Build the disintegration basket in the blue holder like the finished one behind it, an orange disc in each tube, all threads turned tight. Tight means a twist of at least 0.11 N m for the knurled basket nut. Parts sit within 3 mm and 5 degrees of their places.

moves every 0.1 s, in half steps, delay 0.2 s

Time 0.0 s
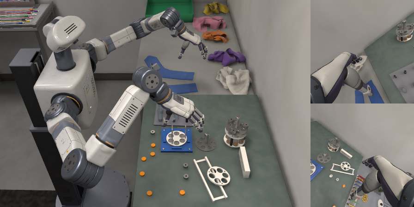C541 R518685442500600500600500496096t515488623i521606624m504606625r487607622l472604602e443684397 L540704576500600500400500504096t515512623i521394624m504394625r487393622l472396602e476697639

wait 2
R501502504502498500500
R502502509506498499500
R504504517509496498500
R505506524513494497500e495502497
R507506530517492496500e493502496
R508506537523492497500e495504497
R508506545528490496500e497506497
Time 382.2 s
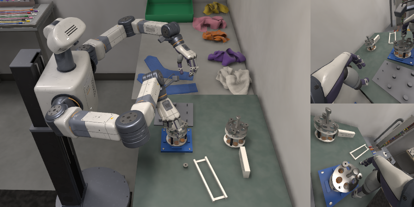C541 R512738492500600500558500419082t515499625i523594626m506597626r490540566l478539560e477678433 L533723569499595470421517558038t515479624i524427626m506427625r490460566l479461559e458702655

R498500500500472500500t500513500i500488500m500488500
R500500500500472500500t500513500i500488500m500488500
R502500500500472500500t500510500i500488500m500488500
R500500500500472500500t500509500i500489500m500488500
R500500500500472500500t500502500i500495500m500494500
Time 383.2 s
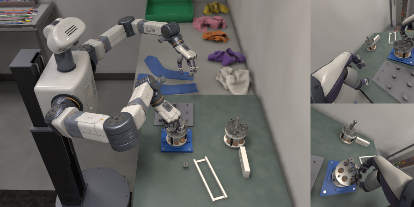C541 R512738492500600499588500453031t515523625i523569626m506569625r490540566l478539560e470675424 L533723569499595470421517558038t515479624i524427626m506427625r490460566l479461559e458702655

R500502500502472500500t500498501i500502501m500501501r500500501l500500501
R500500500502472500500
R500500500500472500500m500502501
R500500500500474500500i500501500
R498500500500480500500
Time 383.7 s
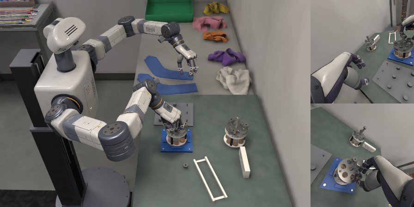C541 R512738492500600500597500475027t515526624i523568626m506568625r490540566l479539559e466679418 L533723569499595469421517558038t515479624i524427626m506427625r490460566l479461559e458702655

R500500500500486498500
R500502500
R500506500500498500500
R500510500
R500510500
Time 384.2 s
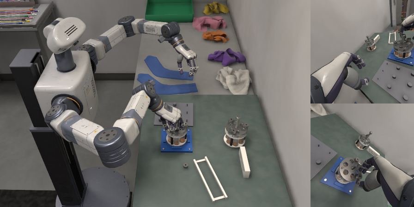C541 R512738492501600500600499491029t515525625i524568626m506568626r490540566l479539559e464680414 L533723569499595470421517558038t515479624i524427626m506427625r490460566l479461559e458702655

R500508500
R500506500
R500504500
hold
hold
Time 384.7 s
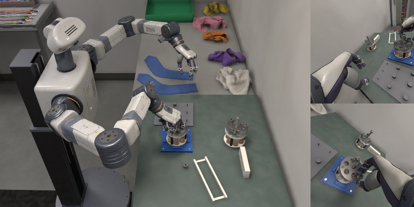C541 R512740492500600500600500491029t515525625i524568626m506568626r490540566l479539559e464681414 L533723569499595470421517558038t515479624i524427626m506427625r490460566l479461559e458702655

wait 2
Rt500507500i500494500m500494500
hold
Rt500507500i500494500m500494500
Rt500506500i500494500m500494500
Rt500501500i500494500m500494500
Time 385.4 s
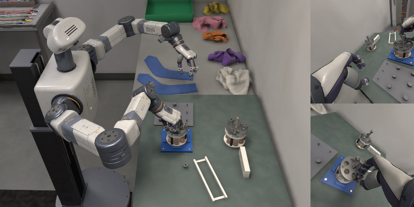C541 R512741492500600500600500491018t515530625i524563626m506563626r490540566l479539559e464682414 L533723569499595470421517558038t515479624i524427626m506427625r490460566l479461559e458702655

Rt500503499i500498499m500498499
Rt501512496i499496498m500496497r500500499l500500499
R500502500t502521493i499493497m499493496r500500497l500500497
Rt502525491i498490496m499490495l501500497
Ri498489496r500500497
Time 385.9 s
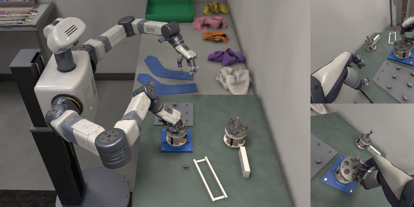C541 R512741492500600500600500491013t515532625i524560625m506561625r490540565l479539558e464682414 L533723569499595470421517558038t515479624i524427626m506427625r490460566l479461559e458702655

Rt503522492m500489495r500500497l501501498
Rl500500498
Rr500500497l500500498
Rr500500497l500500498
hold
Rr500501498l500501498
hold
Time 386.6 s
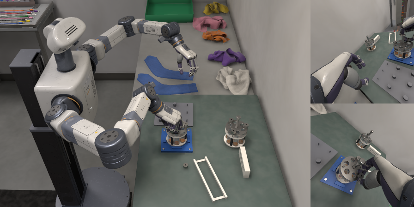C541 R512741492500600500600500491012t515533624i524560625m507561625r490540559l479540553e464682414 L533723569499595470421517558038t515479624i524427626m506427625r490460566l479461559e458702655

hold
R500500500500506500500r500501499l500501499
R500500500500518500500
R500500500500526500500e515486522
R500500500500530500500t502516495i499493498m499492497r499501499l500501499
R500500500500530500500
R500500500500530500500t503516495r499501499
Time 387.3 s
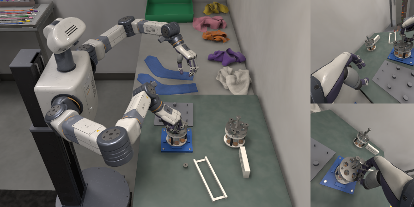C541 R512741492500600500598500481012t515533624i524559625m507561625r490541557l478541551e466681416 L533723569499595470421517558038t515479624i524427626m506427625r490460566l479461559e458702655

R500500500500530500500i498494498r500501499
R500500498500530500500t505518494i498494498m499490496
R498500500500530500500t505520493i498493497m499488495
R498500500500530500500t506522492i498492497m499487494
R498500500500522500500
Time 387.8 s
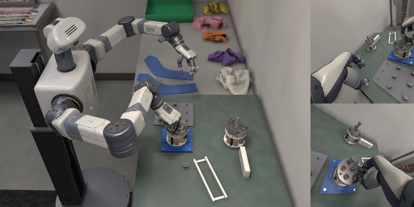C541 R512741492500600500590500457012t513533624i524558625m506562626r490543556l478542551e470679422 L533723569499595470421517558038t515479624i524427626m506427625r490460566l479461559e458702655

Rt507522492
Ri499494498
hold
hold
R500500498500508500500e502492509
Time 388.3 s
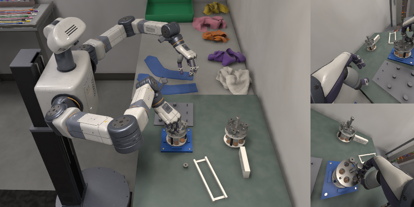C541 R512741492500600500583500444011t513534624i523557625m506562626r490543556l478542551e473679426 L533723569499595470421517558038t515479624i524427626m506427625r490460566l479461559e458702655

R500500500500516500500
R500500500500520500500
R500500500500518502500
R500500498500512502500
Rt508522492m499486493
hold
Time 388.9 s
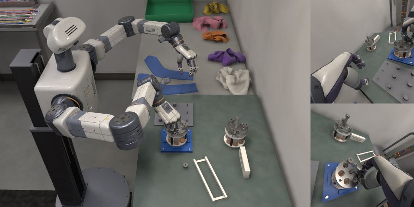C541 R512741492500600500577500436011t513534624i523557625m506562626r490543556l478542551e474677428 L533723569499595470421517558038t515479624i524427626m506427625r490460566l479461559e458702655

hold
R500500500500512500500
R500500500500522500500t507521492i498492497m501487494e507488522
R500498500500520500500
R500498500
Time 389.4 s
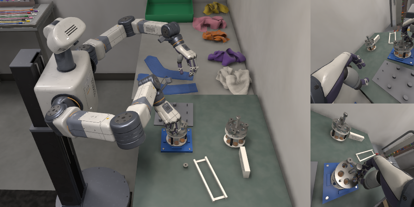C541 R512741492500600500572500431010t514534624i524558625m505561625r490543556l478542551e475677431 L533723569499595470421517558038t515479624i524427626m506427625r490460566l479461559e458702655

hold
hold
hold
hold
Rt506516495i498494498m499490496
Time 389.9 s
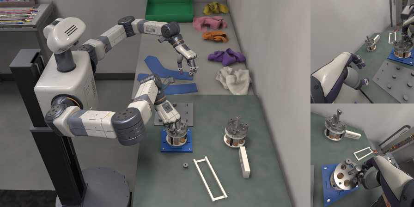C541 R512741492500600500568500426011t514534624i524558625m507561625r490543556l478542551e475676432 L533723569499595470421517558038t515479624i524427626m506427625r490460566l479461559e458702655

Rt502506499i499498500m500497499
Rt500499500i500501500m500501500
R500500500t500497500i500503500m500503500
Rt501496500i500505500m500505500
Rt502493500i500509500m500508500r500499504l500498503
Ri500508500m500504500r500499503l501497505
Rt501497500i500505500r500498507l501497505
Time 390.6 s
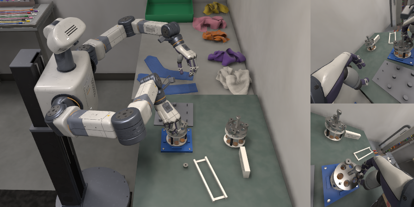C541 R512741492500600500567500426018t513530625i524561625m507565625r490543556l478542551e475676432 L533723569499595470421517558038t515479624i524427626m506427625r490460566l479461559e458702655

Ri500501500r500499504l501499504
Rl500500504
Rr500500502
Rr500500502
R500500500500498500500r500500502l501500501
